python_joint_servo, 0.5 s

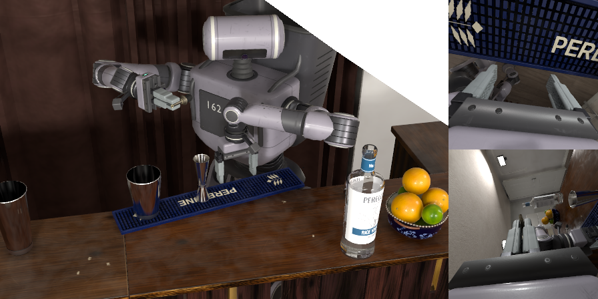R joints 107 25 -79 86 -24 28 42, 466 82 269, 8 100 1, 0 1 -100, 8. L joints 126 47 -101 122 -61 91 134, 330 189 16, -1 0 -100, 88 -47 -1, 93. Torso joints 368. Camera 1550 1139 1061, -66 -54 -53, -63 78 -1
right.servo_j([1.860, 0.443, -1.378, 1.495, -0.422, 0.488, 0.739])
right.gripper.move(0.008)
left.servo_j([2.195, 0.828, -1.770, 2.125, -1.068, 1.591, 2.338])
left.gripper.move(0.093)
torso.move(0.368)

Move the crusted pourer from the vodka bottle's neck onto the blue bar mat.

right.servo_j([1.860, 0.441, -1.379, 1.494, -0.423, 0.487, 0.739])
right.gripper.move(0.000)
left.servo_j([2.191, 0.866, -1.776, 2.116, -1.081, 1.608, 2.292])
